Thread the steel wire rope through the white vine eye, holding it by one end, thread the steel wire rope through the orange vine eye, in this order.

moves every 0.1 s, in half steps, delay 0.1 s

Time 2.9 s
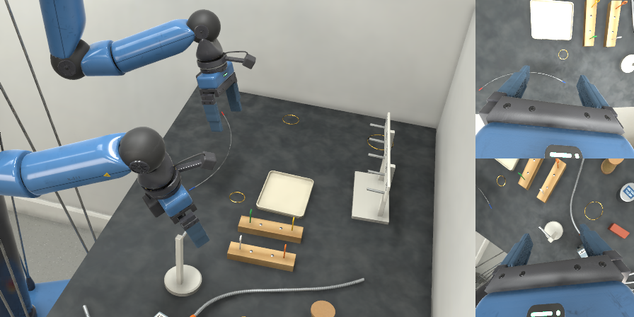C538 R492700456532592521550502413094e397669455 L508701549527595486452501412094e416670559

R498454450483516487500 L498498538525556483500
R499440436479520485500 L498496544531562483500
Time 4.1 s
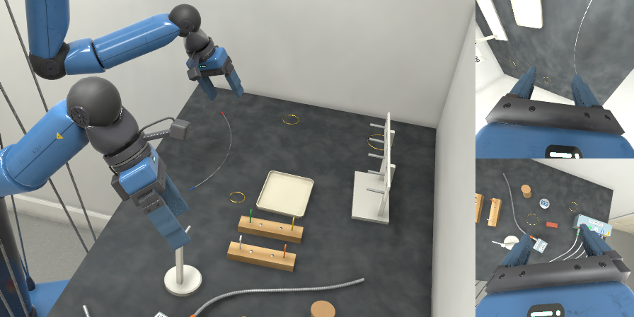C538 R491660414553582479507471404094e406666448 L507702579546588508423535552070e404669557

R499480482500506500500 L498516546542564504500
L498518546542564508500
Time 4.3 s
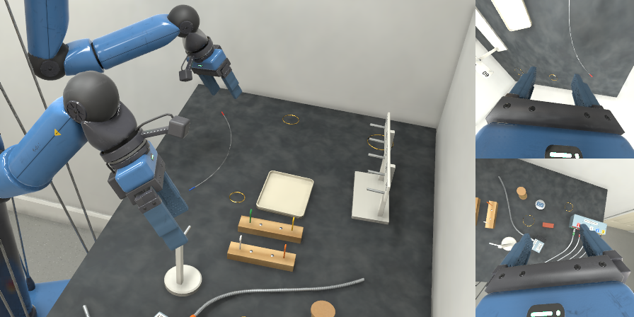C538 R491657412553582478505471404094e408666446 L507704584547588511438524574070e404669556

R500500500 L496520546542562510500
L496524546542562512500
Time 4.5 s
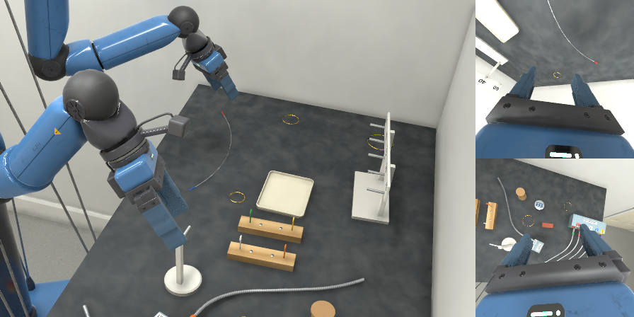C538 R491657412553582478505471404094e408666446 L507706589547587513457509590070e405669556

L496528546539564514500
L498530546537564516500
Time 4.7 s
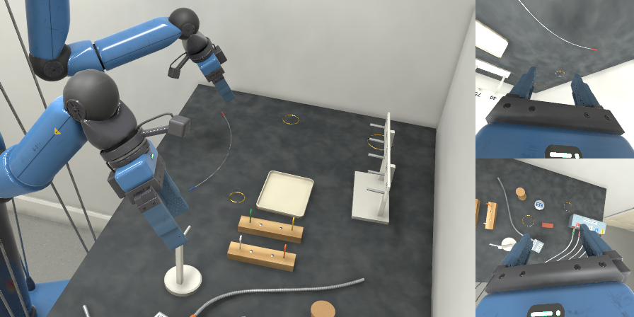C538 R491657412553582478505471404094e408666446 L506709594545588515480493598070e406669555

L496534544535564519500
L494536544535564521500
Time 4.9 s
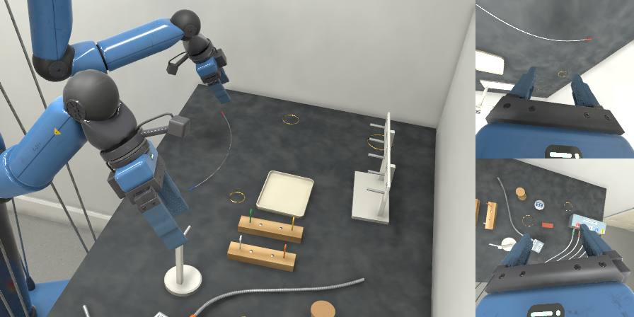C538 R491657412553582478505471404094e408666446 L506713599543589516505480598070e409669556

L494538546533564521500
L494540544531566521500
